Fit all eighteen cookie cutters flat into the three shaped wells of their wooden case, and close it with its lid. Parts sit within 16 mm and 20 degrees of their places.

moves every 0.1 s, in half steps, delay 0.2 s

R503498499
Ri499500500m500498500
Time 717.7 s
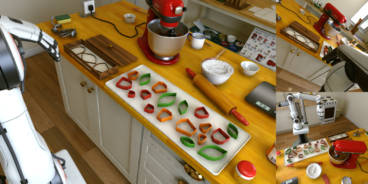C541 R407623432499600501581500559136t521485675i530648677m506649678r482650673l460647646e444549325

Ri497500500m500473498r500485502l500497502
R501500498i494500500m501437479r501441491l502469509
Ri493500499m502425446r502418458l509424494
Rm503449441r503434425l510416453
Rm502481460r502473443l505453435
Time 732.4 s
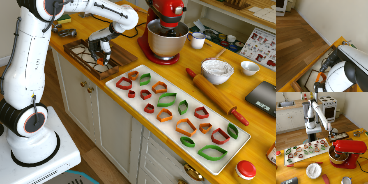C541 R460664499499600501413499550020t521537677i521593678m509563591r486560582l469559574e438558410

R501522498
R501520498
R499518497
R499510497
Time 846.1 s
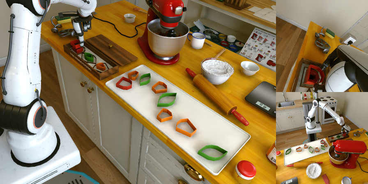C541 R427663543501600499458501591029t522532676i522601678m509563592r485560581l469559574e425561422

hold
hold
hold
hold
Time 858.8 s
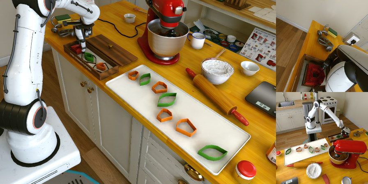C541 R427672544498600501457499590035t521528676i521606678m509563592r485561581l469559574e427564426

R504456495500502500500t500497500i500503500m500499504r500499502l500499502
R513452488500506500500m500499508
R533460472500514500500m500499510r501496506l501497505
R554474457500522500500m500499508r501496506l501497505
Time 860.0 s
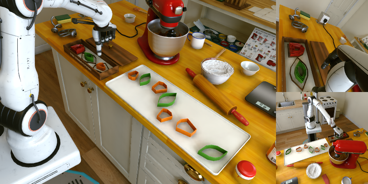C541 R461661519498600502504498600042t522523677i521610678m509562605r486556592l470555583e427553401

R600504421496542499500
R599506423494542498500
R595514428495538496500
R585522433497534497500
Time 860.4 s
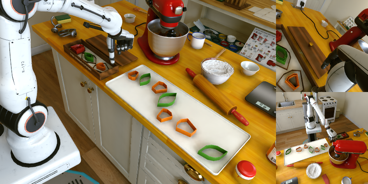C541 R483661503498600502535499594042t522523677i521610678m509562605r486557594l470555584e426551393

R566528449497526497500
R542526465497518497500
R520518482497510497500
R507508492
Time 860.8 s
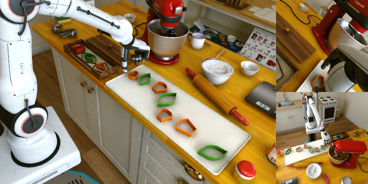C541 R501665490498600501557500582042t522523677i521610678m509562605r486557594l470555584e428551392

hold
hold
hold
R500500500499500497500t500502500i501498500
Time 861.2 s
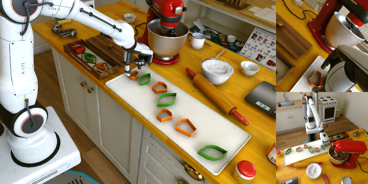C541 R504668487499600500561500579042t522523677i521610678m509562605r486557594l470555584e429552393

hold
R499500497501500498500i500498500
R499504497
R499510497
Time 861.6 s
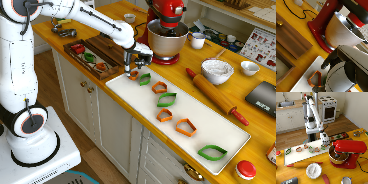C541 R504668488500600500561500579040t522524677i522609678m509562605r486557594l470555584e429552393

R499516497
R499518497
R499518497
R499512497
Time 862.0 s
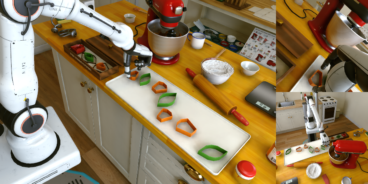C541 R504671488501600500561500579039t522524677i521608678m509562605r486557594l470555584e430552394

R501506498
hold
hold
hold
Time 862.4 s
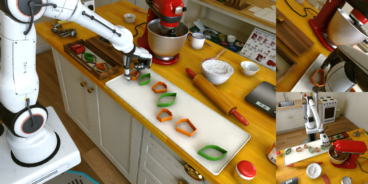C541 R504674487501600500561500579039t522524677i521608678m509562605r486557594l470555584e431552395

Rt500506500i500494500
hold
Rt500506500i500494500
Rt500506500i500494500
Rt499504499i500496499m500500499r500500499
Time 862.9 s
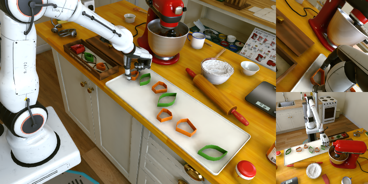C541 R504674488501600500561500579032t522529677i521603678m509562605r486557594l470555584e431552395

Rt500506498i501493498m500500496r500500496l500500497
R499496497m500499495l501500496
R499490497t501508499i501492499m500500495r500500496
R498476499m500500495r500500496l501501496
R498460499
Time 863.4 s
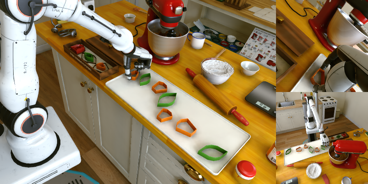C541 R504674487501600500561500579030t521530676i522602678m509562601r486557591l470556582e431552395

R494450500500506500500m500500496r499501496l500501497
R486446503498516499500m500500496r499501496l500501497
R478456506498524499500
R476472507500528500500m500501497r500502498l500501498
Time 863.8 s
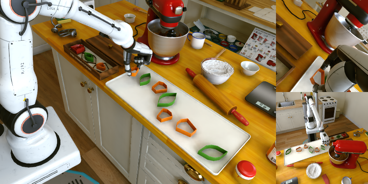C541 R503666488501600500563499578030t521530677i522602678m509562596r486557586l470557577e428551392

R474484507500530500500
R474488507498530499500
R468492509498534499500r499501499
R463496511498542499500
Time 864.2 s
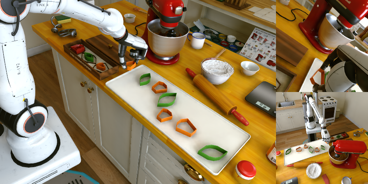C541 R498660489501600500577499564031t521530677i522602678m509563592r486559583l469558575e423550389

R458498513498548499500
R453498516498554499500
R448500516498558499500
R447502515497560501500
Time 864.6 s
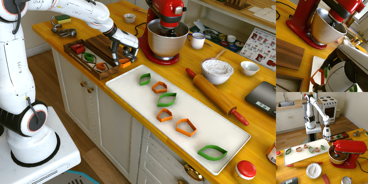C541 R491658492501600500593499537031t522530677i522602678m509563591r485560582l469558574e422550391

R447502515497558501500
R447502515497558501500
R447504513497558501500
R449506514497560503500
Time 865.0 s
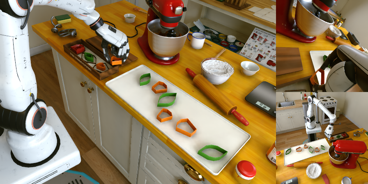C541 R480658495501600501600499493031t522530677i522602678m509563591r485560582l469558574e422553401

R449510514497558503500
R452516513499554504500
R457522511499548504500
R467524506499536504500
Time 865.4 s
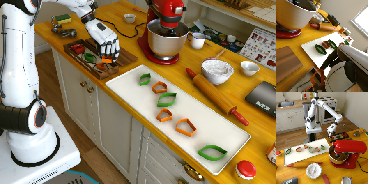C541 R469659498501600500586499450031t522530677i522602678m509563591r485560582l469558574e422558416

R479520505499522502500
R489512500
R496506499
hold
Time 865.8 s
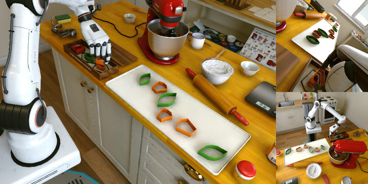C541 R461663501501600500569499428031t522530677i522602678m509563591r485560582l469558574e422563426

R501500498499500502500
hold
R499498497
hold
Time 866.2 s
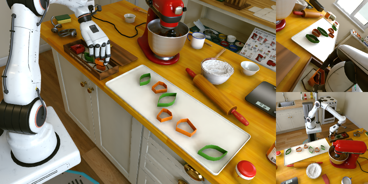C541 R461664501500600499569499427031t522530677i522602678m509563591r485560582l469558574e422564427

R498498495
R498498493500498500500
R500500496
R499504497
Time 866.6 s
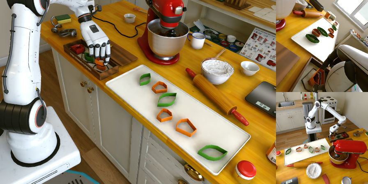C541 R461664500500600499569499427031t522530677i522602678m509563591r485560582l469558574e422564427

R499512497t502508499i500493499r500501499
R501518498
R501522498500502500500
R501522498
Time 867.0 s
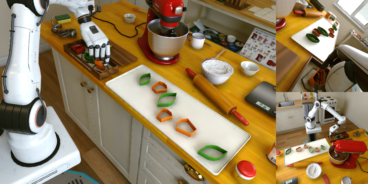C541 R461666500500600499569499428031t522530677i521602678m509563591r485560582l469558574e422564427

R501520498503502499500
R501516496
R500510496
R499504497
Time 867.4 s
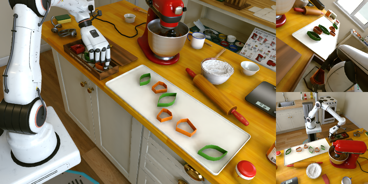C541 R461671500500600499568499427030t523530677i521602678m509563591r486560582l469558574e423565429

hold
Rt499507499i501492499
hold
hold
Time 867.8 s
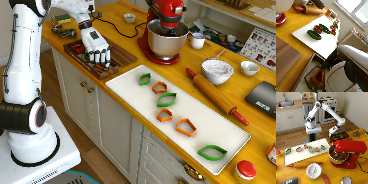C541 R461672500500600500568500427030t523531677i521602678m509563591r486560582l469558574e423565429

R499502497t500504499i501495499
Rt500501500i500499500
Rt500499500i500501500
R500498496t500498500i500501500
R501486498t500497500i500501500
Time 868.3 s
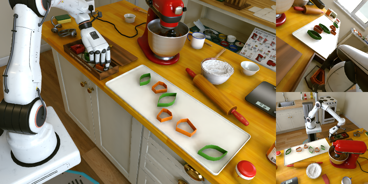C541 R461672500500600500568500427030t523531677i521603678m509563591r486560582l469558574e423565429

R501470496t500497500i500502500
R505456493498498499500t500493500i500507500m500499504r500499502l500499502
R510452485500494500500t499493500m500499508r500497505l501497504
R529460464500482500500m500500509r500496506l501496505
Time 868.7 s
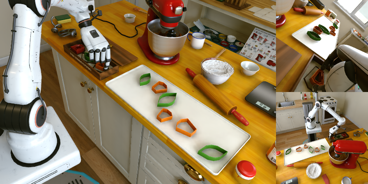C541 R461669500500600500568500427034t523528677i521605678m509563591r486560582l469558574e422565428

R551474443499472502500t499499500m500500508r500497505l501497504
R569486424499462502500m500500505r500500503l501500502
R578492413500454500500m500500503r500500503l501500502
R583496406501452498500m500500502r500500503l501500502
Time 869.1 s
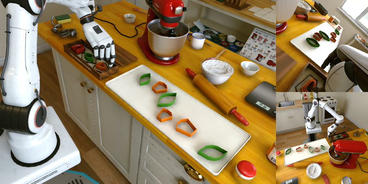C541 R468661493499600499577500436043t522522677i521611678m509562602r486556588l470554580e423559417

R583496406501452498500r500500503l500500502
R585496405501452498500r500501502l500501502
R586496403501452498500r500501502
R580498407500454496500l500501501
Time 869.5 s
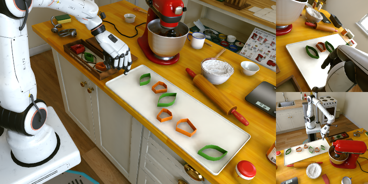C541 R486661475499600500595501468043t521522677i521611678m509562605r486556592l470554582e422551394

R578498413500456496500l500501501
R567498423501462496500
R558498435501468496500
R552498439501470496500
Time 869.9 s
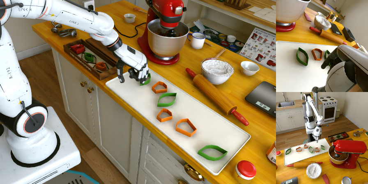C541 R504661455499600499600501504043t521522677i521611678m509562605r486557594l469555584e415549378

R547498446501474498500
R542498454501480498500
R537500461501482498500
R532500463501482498500
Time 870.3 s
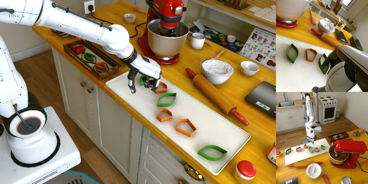C541 R516661442499600500596501528043t521522677i521611678m509562605r486557594l469556585e412550376

R533500461501482498500
R533502461501482498500
R534506462499482497500
R532510463499482497500
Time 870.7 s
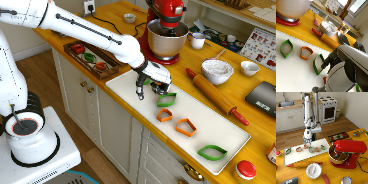C541 R523661435499600500591501541043t521522677i521611678m509562605r486557594l469556585e414549378

R529512464500482500500
R532510463501482498500
R531516465501482498500
R530522467501482498500
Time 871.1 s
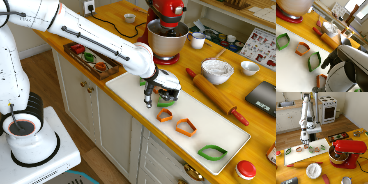C541 R531663427500600499584500554043t521522677i521611678m509562605r486557594l469556585e420550380

R523520475500488500500
R510512487
hold
hold
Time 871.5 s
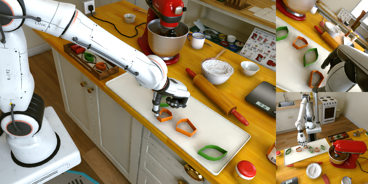C541 R537667420500600500577500564043t521522677i521611678m509562605r486557594l469556585e428550381

R498500499
hold
hold
hold
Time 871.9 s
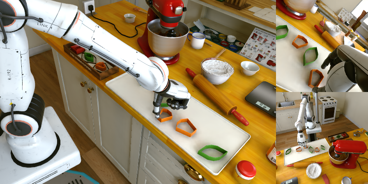C541 R538668420500600500577500564043t521522677i521611678m509562605r486557594l469556585e429550381

hold
R497500501
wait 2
R498498499500498500500
R498500499
R500504500501498498500
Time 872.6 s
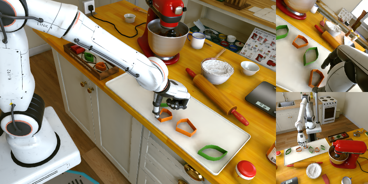C541 R537668420500600500577500564043t521522677i521611678m509562605r486557594l469556585e429550381

R500510500
R498516499
R498518499
R498518499
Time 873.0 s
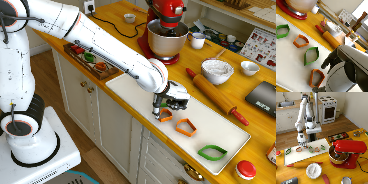C541 R537670420501600500576499565043t521522677i521611678m509562605r486557594l469556585e430551381

R498512499
R498506499
hold
hold
